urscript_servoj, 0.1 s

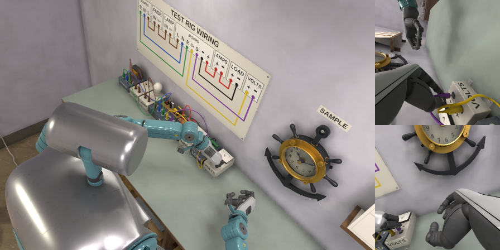R joints 43 55 -59 112 8 -31 127, 558 -162 125, 36 79 -50, 91 -42 0, 13, tips 17 27 106, 17 67 108, 6 44 74. L joints 63 16 -61 71 -117 44 121, 632 0 82, 57 -5 -82, -1 100 -7, 0, tips 14 -36 124, 16 -55 126, 6 -45 63. Torso joints 296. Base. Camera -79 -393 1136, 52 44 -73, 75 -65 13
servoj([0.7549, 0.9593, -1.0248, 1.9525, 0.1439, -0.5439, 2.2131]) # right
rq_move(219) # right
set_thumb([0.017, 0.027, 0.106]) # right
set_index([0.017, 0.067, 0.108]) # right
set_middle([0.006, 0.044, 0.074]) # right
servoj([1.1062, 0.2732, -1.0624, 1.2465, -2.0369, 0.7608, 2.1105]) # left
rq_move(255) # left
set_thumb([0.014, -0.036, 0.124]) # left
set_index([0.016, -0.055, 0.126]) # left
set_middle([0.006, -0.045, 0.063]) # left
set_torso([0.296])
set_base([0.000, 0.000, 0.0000])

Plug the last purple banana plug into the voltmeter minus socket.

servoj([0.7557, 0.9591, -1.0251, 1.9521, 0.1446, -0.5440, 2.2127]) # right
servoj([1.1011, 0.2766, -1.0619, 1.2477, -2.0367, 0.7537, 2.1051]) # left
set_thumb([0.018, -0.059, 0.114]) # left
set_index([0.021, -0.031, 0.114]) # left
